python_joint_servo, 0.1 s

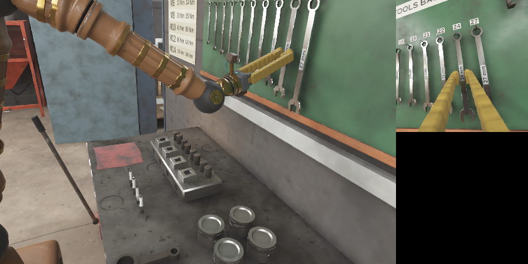R joints 8 12 111 160 55 18, 991 -51 568, 93 15 32, 16 -99 0, 18. Camera 345 -759 689, 39 82 -41, 91 -42 4
arm.servo_j([0.145, 0.214, 1.944, 2.791, 0.961, 0.311])
arm.gripper.move(0.018)

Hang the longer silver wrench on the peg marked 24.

arm.gripper.move(0.042)
